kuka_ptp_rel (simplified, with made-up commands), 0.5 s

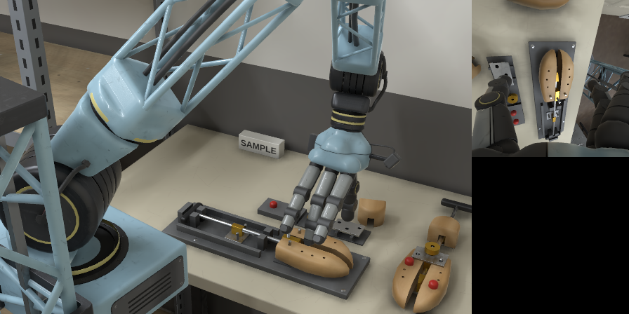R joints 58 40 51 122 -44 58 -164, 498 -169 86, -29 -6 -96, -95 -12 29, 152, tips 0 -89 176, 30 125 157, 0 86 179, -30 124 157. Torso joints 470. Camera -390 -672 795, 67 55 -49, 63 -78 -1

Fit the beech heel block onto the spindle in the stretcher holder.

PTP_REL {A1 -5.96, A2 -1.44, A3 -6.07, A4 -6.02, A5 5.01, A6 -5.72, A7 24.75}
GRIP(118.0)
SET_thumb({thumb_x 0.0, thumb_y 13.1, thumb_z -0.9})
SET_middle({middle_x 0.0, middle_y -16.5, middle_z -0.7})
